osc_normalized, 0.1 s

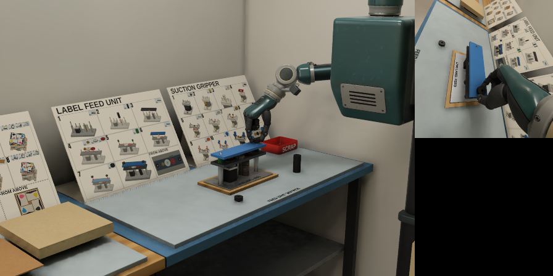R 545 -178 134, 1 -1 -100, 47 88 0, 9, tips 15 31 124, 15 64 125, 6 44 63, -10 41 57, -22 41 51. Base. Camera -528 1175 597, 67 -70 -26, -72 -69 0

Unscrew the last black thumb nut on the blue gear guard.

[0.000, 0.000, 0.000, -0.003, -0.003, 0.290, 1.00, 0.000, 0.000, 0.000, 0.000, 0.000, 0.000, 0.000, 0.000, 0.000, 0.000, 0.000, 0.000, 0.000, 0.000, 0.000, 0.000, 0.000, 0.000]
